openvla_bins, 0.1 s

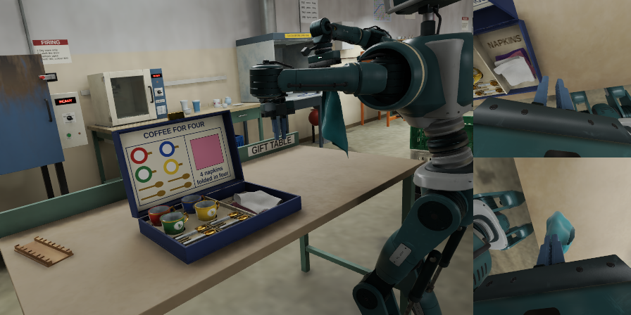R 335 -263 1275, 16 97 17, -68 -2 73, 2. L 154 -75 1217, 12 98 15, 96 -15 23, 16. Base. Camera 449, -10 -97 -24

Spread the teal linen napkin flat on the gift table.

128 128 128 128 128 128 0 128 128 128 128 128 128 37 128 128 128
